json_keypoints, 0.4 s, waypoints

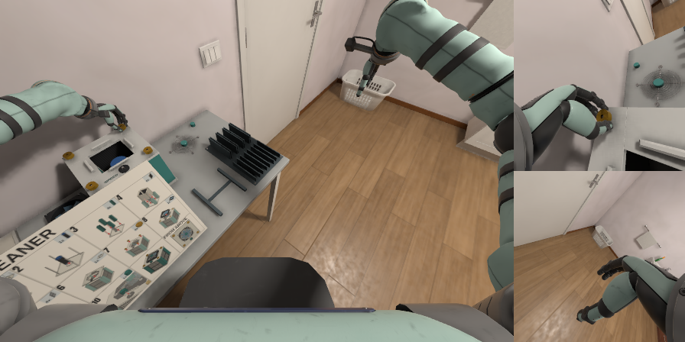R 620 -320 326, -3 0 -100, 84 -54 -3, 69, tips 12 -2 104, 18 80 105, 3 80 105. L 596 491 188, 0 0 -100, -100 -9 0, 15, tips 14 -26 104, 22 -53 105, 3 -53 104. Base. Head 0 52. Camera 101 2 622, 57 0 -82, 0 -100 0
{"right": {"points": [623.6, -320.6, 445.7, 582.5, -296.4, 327.0, 656.9, -344.4, 324.5], "thumb": [12.1, -1.5, 104.0], "index": [17.9, 79.7, 105.3], "middle": [3.3, 79.6, 105.3]}, "left": {"points": [595.7, 490.6, 307.6, 578.3, 489.0, 187.6, 612.7, 492.2, 187.6], "thumb": [14.3, -25.8, 103.8], "index": [22.5, -53.3, 104.8], "middle": [3.4, -52.7, 104.2]}, "base": [0.0, 0.0, 0.000], "head": [-0.001, 0.899]}

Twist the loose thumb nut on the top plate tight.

{"right": {"points": [624.7, -321.8, 445.1, 583.0, -297.6, 326.6, 657.4, -345.7, 323.8], "thumb": [12.2, -2.0, 104.2], "index": [18.0, 80.4, 105.3], "middle": [3.3, 80.2, 105.3]}, "left": {"points": [596.1, 487.1, 306.9, 585.9, 488.4, 186.9, 605.8, 485.9, 186.9], "thumb": [12.1, -50.8, 92.7], "index": [16.9, -38.0, 98.7], "middle": [4.0, -46.6, 102.3]}, "base": [0.1, 0.0, 0.000], "head": [-0.001, 0.897]}
